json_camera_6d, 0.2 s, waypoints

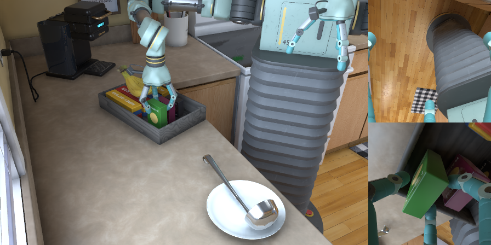R -89 -57 1132, 0 84 54, 71 -38 59, 52, tips 0 -38 147, 27 18 146, -27 17 146. L 357 -179 863, 0 84 54, -94 -18 28, 142, tips 0 82 147, 71 -41 147, -71 -41 147. Camera 669, 0 -84 -54
{"right": {"position": [-0.089, -0.057, 1.132], "rotation": [-0.703, -0.382, 0.600, 0.711, -0.376, 0.594], "gripper": 0.052, "thumb": [0.000, -0.038, 0.147], "index": [0.027, 0.018, 0.146], "middle": [-0.027, 0.017, 0.146]}, "left": {"position": [0.357, -0.179, 0.863], "rotation": [-0.328, 0.513, -0.793, -0.945, -0.177, 0.275], "gripper": 0.142, "thumb": [0.000, 0.082, 0.147], "index": [0.071, -0.041, 0.147], "middle": [-0.071, -0.041, 0.147]}}

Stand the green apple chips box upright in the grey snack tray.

{"right": {"position": [-0.089, -0.057, 1.132], "rotation": [-0.697, -0.385, 0.605, 0.717, -0.375, 0.588], "gripper": 0.058, "thumb": [0.000, -0.037, 0.146], "index": [0.032, 0.019, 0.147], "middle": [-0.031, 0.019, 0.146]}, "left": {"position": [0.357, -0.179, 0.863], "rotation": [-0.328, 0.512, -0.794, -0.945, -0.178, 0.275], "gripper": 0.142, "thumb": [0.000, 0.082, 0.147], "index": [0.071, -0.041, 0.147], "middle": [-0.071, -0.041, 0.147]}}
